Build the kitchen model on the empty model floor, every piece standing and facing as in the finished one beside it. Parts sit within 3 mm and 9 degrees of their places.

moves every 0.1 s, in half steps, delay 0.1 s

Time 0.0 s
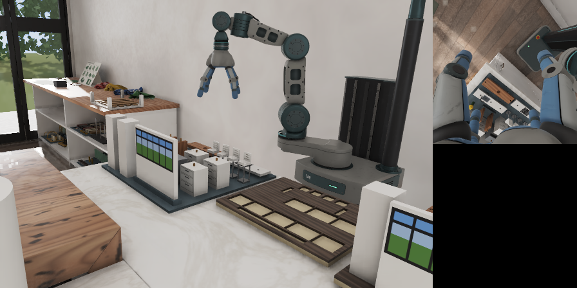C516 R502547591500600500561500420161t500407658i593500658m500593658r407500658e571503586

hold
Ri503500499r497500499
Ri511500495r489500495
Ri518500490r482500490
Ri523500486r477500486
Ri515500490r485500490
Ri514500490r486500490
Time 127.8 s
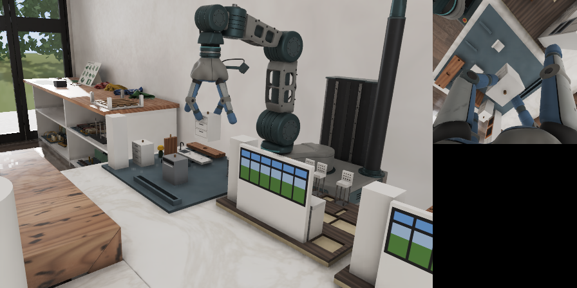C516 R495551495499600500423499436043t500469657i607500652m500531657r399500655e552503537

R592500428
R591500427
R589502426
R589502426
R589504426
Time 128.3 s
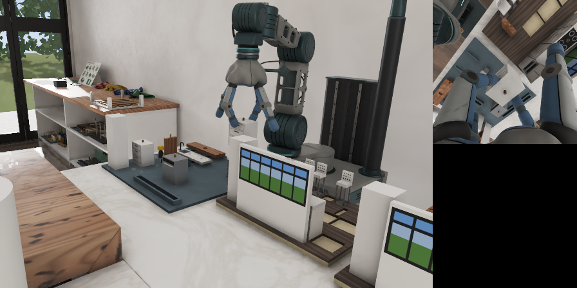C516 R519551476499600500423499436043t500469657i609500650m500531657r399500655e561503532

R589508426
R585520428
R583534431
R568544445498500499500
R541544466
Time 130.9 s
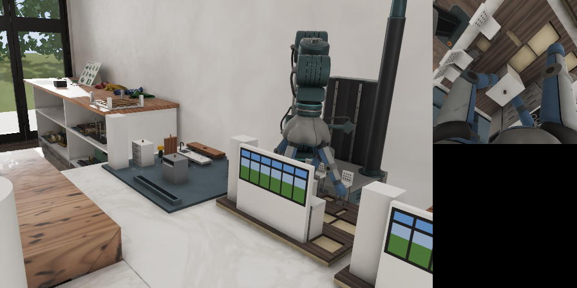C516 R552580448500600500423500436043t500469657i609500650m500531657r399500655e567503518

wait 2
R499500502t500505498m500492497
Rt500501500m500501500
Rt500498500m500502500
R500500500t500496500m500504500
Rt500494500i504500497m500505500r493500496
Rt500494500i507500495r487500492
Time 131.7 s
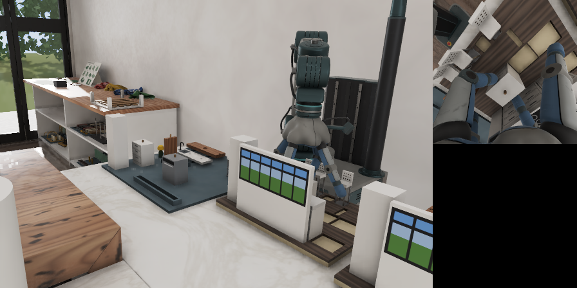C516 R552581449500600500423500436049t500466657i609500650m500534657r399500655e567503518

Rt500497500r487500491
Ri506500495r489500492
Ri506500495r490500492
Ri506500495r490500492
Ri506500495
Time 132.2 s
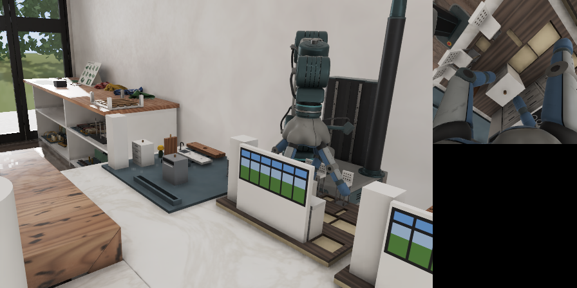C516 R552581449500600500423500436057t500462657i618500643m500538658r382500643e567503518

Ri505500495
hold
R499492504t500492500m500508500r499500499
R495478511500496500500
R486462527500490500500
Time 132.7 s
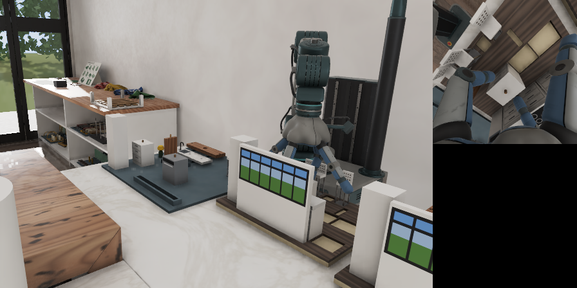C516 R552580449500600500423500436064t500458657i624500638m500541658r376500638e568503519

R474450548500482500500
R466444566500474500500
R459444576502468501500
R457450575502464501500
R455458571503464500500
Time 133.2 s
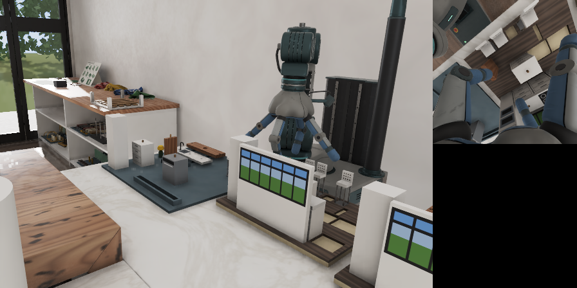C516 R545568462499600499436499423073t500454657i624500638m500546658r376500638e567504532

R451468563503464500500
R446476552501462498500
R443486546500462500500e496500517
R441492539502464501500
R438498532502464501500
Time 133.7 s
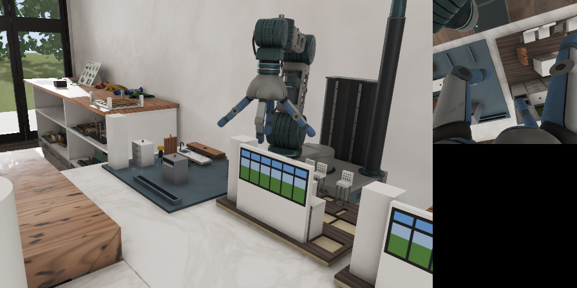C516 R530560479500600499470499405073t500454657i624500638m500546658r376500638e565505542

R434502527500464500500
R432506523500464500500e500496473
R433508519500464500500e507498463
R436508514502462501500e489496470
R432506513502464501500
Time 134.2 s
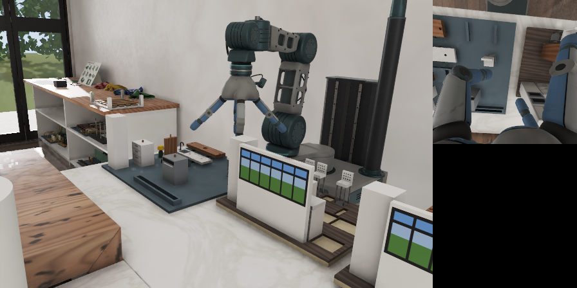C516 R512562485500600500503500400073t500454657i624500638m500546658r376500638e563503537

R429512514499464502500
R428518508499464502500
R425518506499464502500
R422520506500464500500
R418522506500464503500
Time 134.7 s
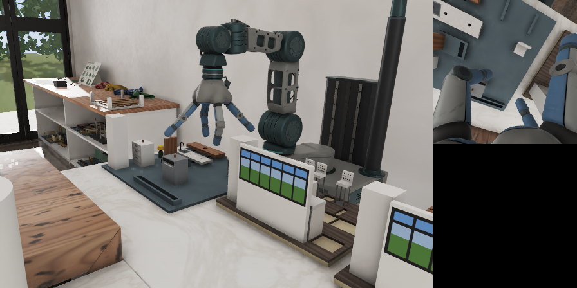C516 R495565488500600500533499406073t500454657i624500638m500546658r376500638e551503533

R413524505500464503500
R419524504499468502500
R427526503499474502500
R444524502499482502500
R467522501500490503500
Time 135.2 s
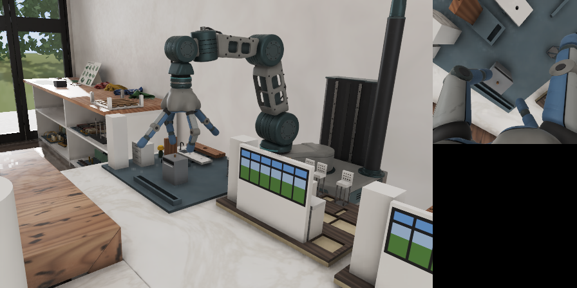C516 R472572489500600500562499421073t500454657i624500638m500546658r376500638e534506528

R484516501500496503500
R494506501
R497500500500500500500
R500500500
hold
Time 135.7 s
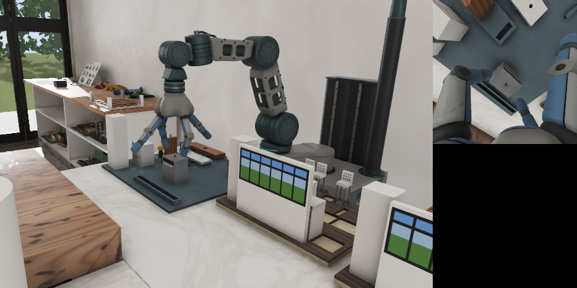C516 R469575489500600500564500423073t500454657i624500638m500546658r376500638e530507527

hold
hold
R501508498
R502516497500498500500
R502524497
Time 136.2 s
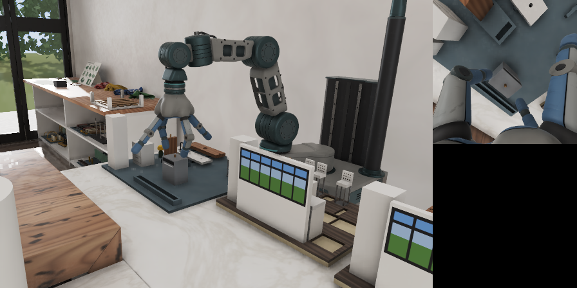C516 R469576489500600500564500423073t500454657i624500638m500546658r376500638e531507527

R501528498
R500526500
R502518501
R500508500
hold
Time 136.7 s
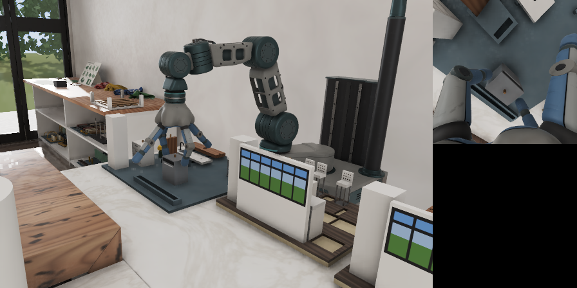C516 R469582489500600500565500424073t500454657i624500638m500546658r376500638e530507527

R500500500
hold
Rt500505500m500495500
hold
Rt500505500m500495500
Rt500505500m500495500
Rt500502500m500495500
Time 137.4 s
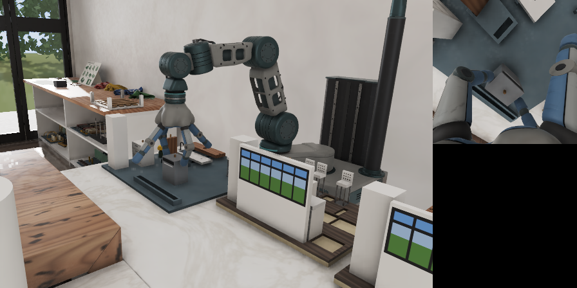C516 R469582489500600500565500424065t500458657i624500638m500542658r376500638e530507527

Rt500499500m500498500
Rt500504499i499500500m500494498r501500501
Rt500509497i496500503m500488496r504500503
R502498501t500512497i493500506m500484495r507500506
R508486499t500511497i493500505r507500506
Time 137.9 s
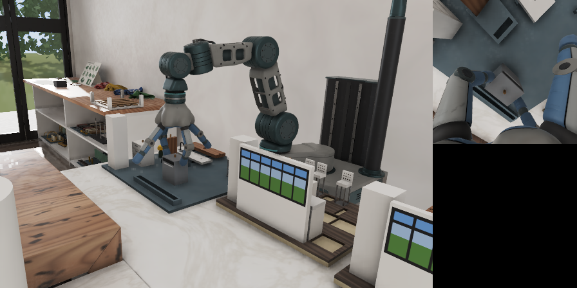C516 R469582489500600500565500424059t500460657i622500640m500539657r378500640e530507527

R521470498i493500505m500484495r507500505
R543454494i493500505r507500505
R566444493i493500505r507500505
R583440490i493500505r507500505
R590440490i493500505r507500505
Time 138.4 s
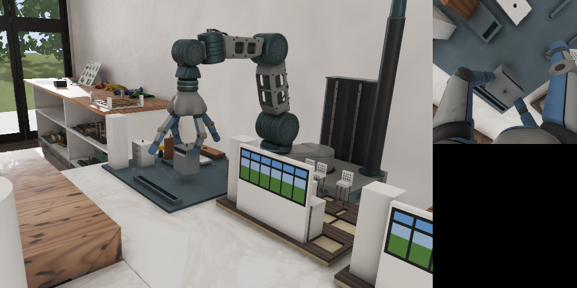C516 R480572488499600500565500424059t500461657i611500648m500539657r389500648e538505529

R594442488i493500504r507500504
R595444484i492500504r506500504
R596448475i492500504
R597454470r504500502
R595460462i496500502r501500500
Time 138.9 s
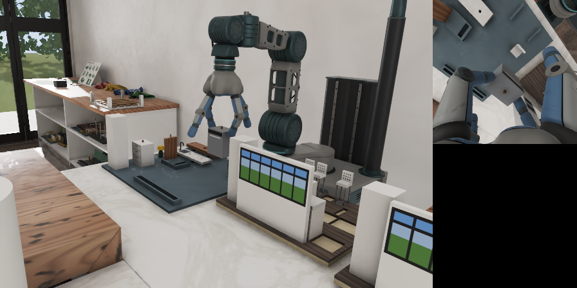C516 R505557483499600499565500424059t500461657i601500654m500539657r397500654e554503535

R594464454
R592472445r501500500
R591478440i499500501r503500501
R589482436
R587486432r503500502
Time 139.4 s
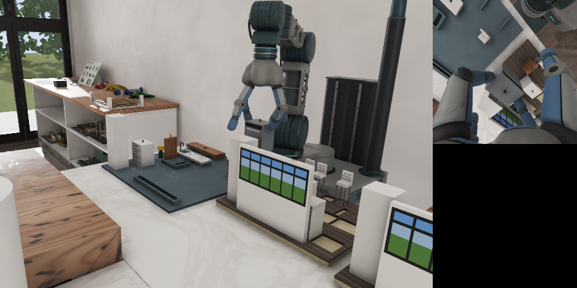C516 R530550470499600500565500424059t500461657i598500656m500539657r400500655e562503533

R583490427
R582492426
R580494424
R579496423498502499500r499500499
R576498419
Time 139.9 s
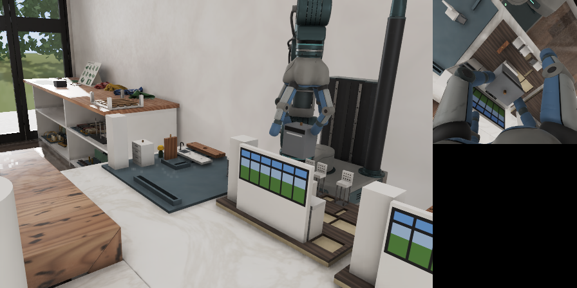C516 R552547450499600500565501424059t500461657i597500656m500539657r402500656e566503520

R573500417
R567506415r501500500
R562518416
R552542426
R540562443
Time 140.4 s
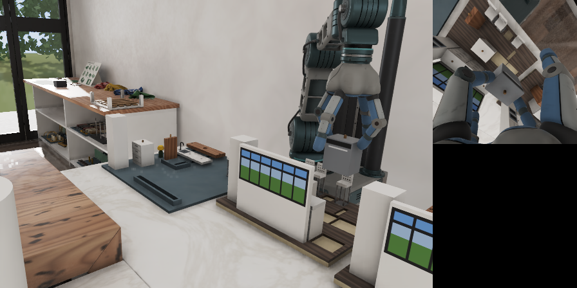C516 R570550428500600500564500423059t500461657i597500656m500539657r403500656e572505499

R523572467
R506572487
R497570500e489500509
R497568505
R495562507
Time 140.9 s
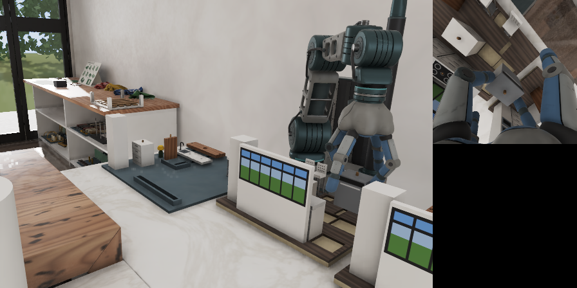C516 R574569422500600500564500423059t500461657i597500656m500539657r403500656e573506494

R497546505
R497528505
R498512503
hold
hold
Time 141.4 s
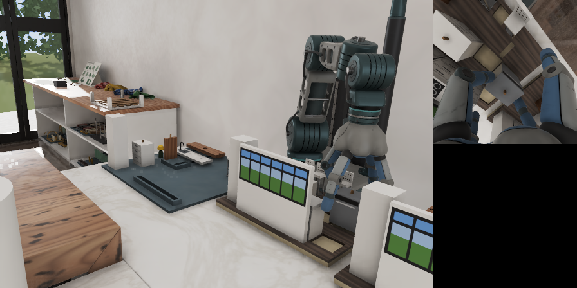C516 R573578423500600500564500423059t500461657i597500656m500539657r403500656e572506495

R500500500
R498502499500498500500
R498506499
R500510500
R502510501
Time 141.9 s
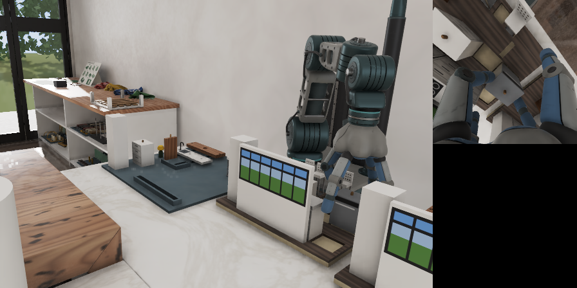C516 R573579422500600500565500424059t500461657i597500656m500539657r403500656e571506495

R500508500
R498508499
R498510499
hold
hold
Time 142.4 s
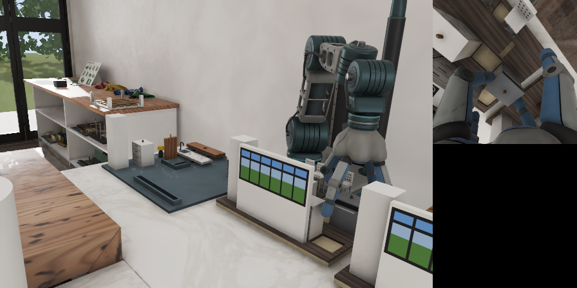C516 R573581423500600500565500424059t500461657i597500656m500539657r403500656e571506494

hold
Rt500508498m500488496
Rt500503499m500496499
Rt500499500m500501500
Rt500497500m500503500
Rt500495500m500505500
Rt500494500i513500493m500506500r487500493
Rt500496500i517500490r485500492
Ri517500490r481500488
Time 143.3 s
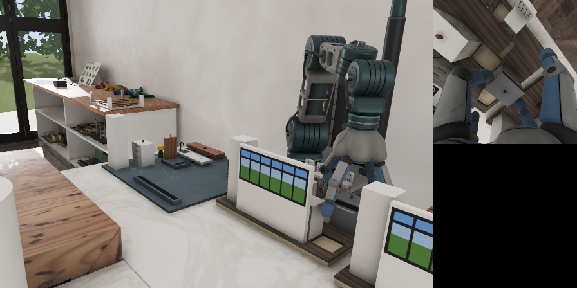C516 R573581423500600500565500424069t500456657i599500655m500544657r401500655e571506494

Ri514500490m500501500r484500489
R500492500i511500491r488500491
R500482500r492500494
R499474502i505500495
R500470500r498500498
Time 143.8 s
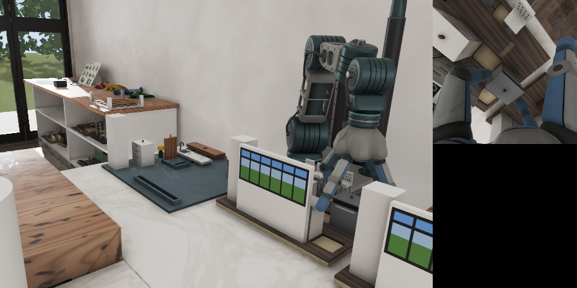C516 R573579423500600500565500424073t500454657i621500641m500546657r378500640e572506495

R500474500
R500482500
hold
hold
R500500500
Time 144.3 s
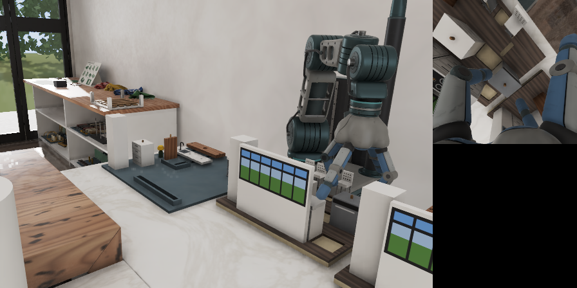C516 R573574423500600499565500424073t500454657i624500638m500546657r376500639e572506495

hold
R500496500t500504500m500495500
R499482502494500501500
R499462502488500499500t500504500m500495500
R499436504481500499500t500501500m500498500
R497418505474500499500t500504499i499500501m500493498r501500501
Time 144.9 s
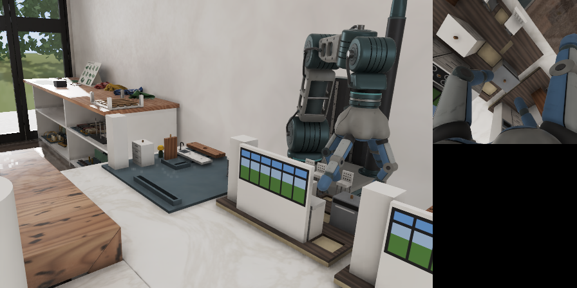C516 R573568423500600494565495424065t500458657i624500638m500541657r376500639e572505498

R485408514471500499500t500501500i500500499m500497500r500500499
R468410524473500500500t500505499i498500501m500492498r501500501
R443428538478500504500t500501500i501500499m500499500r499500499
R424452552485502504500t500500501m500503501
R411474560491502506500
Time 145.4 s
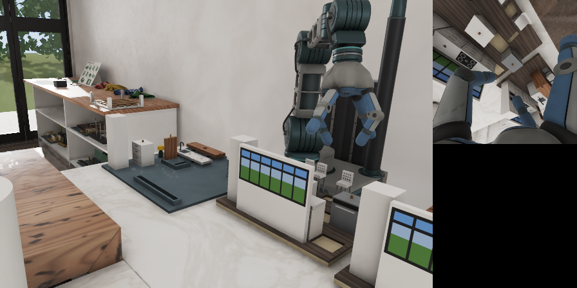C516 R567548427499596472565479427055t500462656i623500639m500535656r377500639e569503515

R405490562498502506500
R407500562503502507500
R407506559504502508500
R406506561503502507500
R406504561501502508500
